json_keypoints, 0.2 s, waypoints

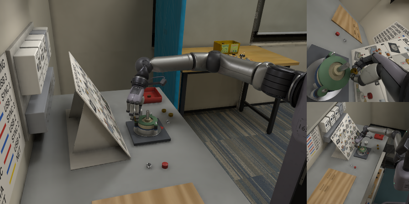R 443 -463 74, 8 7 -99, 77 62 11, 11, tips 12 27 103, 21 50 105, 5 51 105, -8 34 54. Base. Camera 872 262 546, -51 -74 -43, -83 56 4
{"arm": {"points": [432.5, -472.0, 193.6, 430.5, -472.7, 72.6, 454.6, -453.4, 76.1], "thumb": [12.4, 26.7, 103.1], "index": [20.6, 49.8, 105.3], "middle": [4.9, 50.9, 105.0], "ring": [-8.4, 33.7, 53.9]}, "base": [0.0, 0.0, 0.000]}

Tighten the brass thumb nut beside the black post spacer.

{"arm": {"points": [427.7, -465.9, 193.6, 432.2, -464.8, 73.2, 451.7, -461.4, 75.7], "thumb": [14.7, 44.1, 96.9], "index": [18.0, 38.0, 100.7], "middle": [4.4, 41.2, 100.5], "ring": [-8.4, 33.7, 51.8]}}
